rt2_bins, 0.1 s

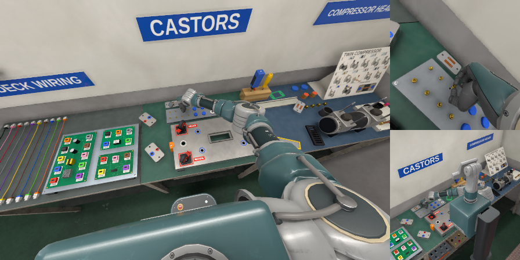R 687 -22 28, -1 5 -100, 96 27 0, 2, tips 17 32 107, 19 54 108, 6 43 71, -10 40 64, -21 39 57. Base. Head -10 60. Camera 120 -14 718, 49 -9 -87, -17 -98 0

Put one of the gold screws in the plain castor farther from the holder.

0 128 128 128 128 128 128 252 128 128 128 128 128 128 128 128 128 128 128 128 128 128 128 128 128 128 128 128
